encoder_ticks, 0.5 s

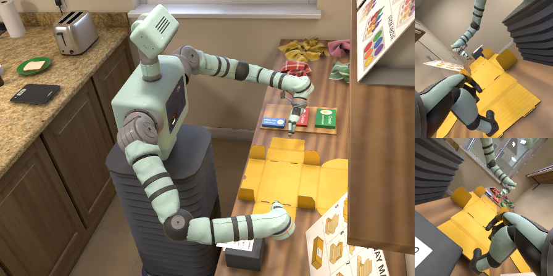R joints 40 50 -37 76 137 -92 -47, 463 -228 59, -12 19 -97, 1 98 19, 28, tips 13 11 91, 13 68 91, 6 37 63. L joints 40 48 -33 74 136 -96 -46, 466 235 59, -12 -19 -97, 0 98 -19, 28, tips 13 -11 90, 13 -67 91, 6 -36 63. Torso joints 314. Base. Camera 590 -1094 1162, -27 72 -64, 96 26 -11
2505,2622,1630,2907,3606,1005,1514,28,13,11,91,13,68,91,6,37,63,2497,2597,1675,2886,3593,951,1530,28,13,-11,90,13,-67,91,6,-36,63,314,0,0,2048

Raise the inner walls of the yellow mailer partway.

2504,2623,1631,2909,3607,1005,1514,28,13,11,91,13,67,91,5,37,63,2497,2598,1675,2891,3592,952,1533,28,13,-11,90,13,-67,91,6,-36,62,314,0,0,2048
